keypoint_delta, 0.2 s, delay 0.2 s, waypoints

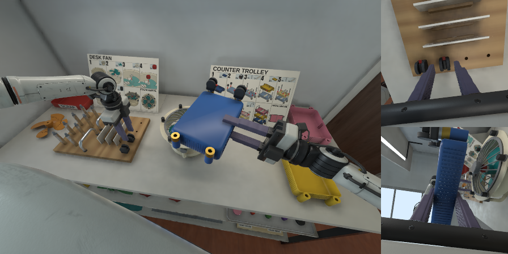R 107 323 297, -88 -1 47, -1 100 0, 44. L -289 518 427, -1 100 -1, 14 1 99, 46. Base. Head 23 48. Camera 598, 0 74 67, 100 0 0

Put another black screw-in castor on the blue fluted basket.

R501499500499509499498490499 L500533501501499500501500500 B500500500 E499500
